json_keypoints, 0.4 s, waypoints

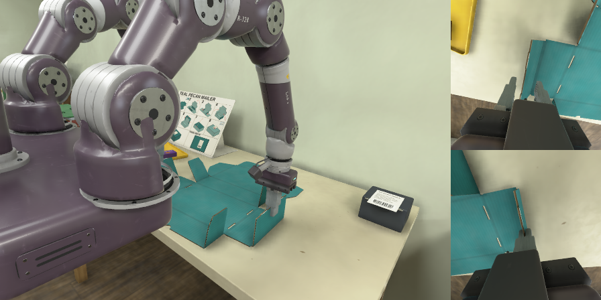R 466 -181 70, 0 0 -100, 10 -100 0, 2. L 419 299 94, 0 0 -100, 9 -100 0, 40. Base. Camera -113 -510 451, 71 63 -32, 67 -74 5
{"right": {"points": [466.0, -180.8, 190.0, 465.3, -169.8, 70.0, 467.4, -191.4, 70.0]}, "left": {"points": [419.3, 298.3, 214.2, 422.0, 269.0, 94.0, 416.5, 328.7, 94.3]}, "base": [0.0, 0.0, 0.000]}

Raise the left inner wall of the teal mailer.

{"right": {"points": [466.1, -180.2, 189.8, 465.6, -170.4, 69.8, 467.4, -190.5, 69.8]}, "left": {"points": [422.9, 276.3, 188.2, 423.5, 260.4, 68.2, 421.0, 292.3, 68.2]}, "base": [0.1, 0.0, 0.000]}
